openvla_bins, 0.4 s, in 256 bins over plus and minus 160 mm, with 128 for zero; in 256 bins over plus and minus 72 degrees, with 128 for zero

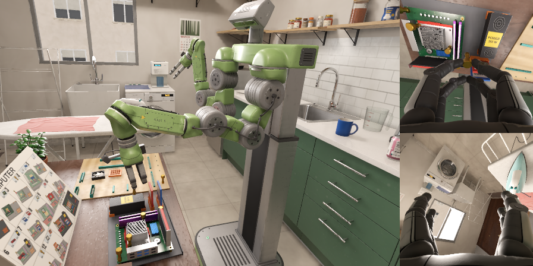R -134 -423 1601, -48 35 81, -56 60 -58, 126, tips 18 -74 147, 18 74 147, -18 74 147, -18 -74 147. L -217 172 840, 11 91 41, -44 -33 84, 13, tips 19 16 147, 18 -13 147, -18 -6 144, -18 7 144. Base. Camera 1381, 4 -94 -34

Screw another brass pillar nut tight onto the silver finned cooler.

128 128 128 128 128 128 255 128 128 128 128 128 128 128 128 128 128 128 128 161 153 68 129 110 121 0 128 128 128 128 128 128 128 128 128 128 128 128 128 128 128
